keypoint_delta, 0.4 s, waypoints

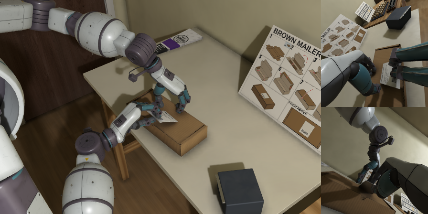R -84 853 886, 69 54 48, 45 -84 30, 3, tips 20 48 151, 29 71 154, 5 72 153. L -25 874 962, -11 99 12, -96 -13 23, 45, tips 21 -27 153, 30 -96 155, 6 -89 154. Base. Camera 1762, -5 67 74, 100 7 0

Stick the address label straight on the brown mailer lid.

R502501502498503499502496502t500497501i500500500 L501514501487496506495503505t500499500i500501501m500500500
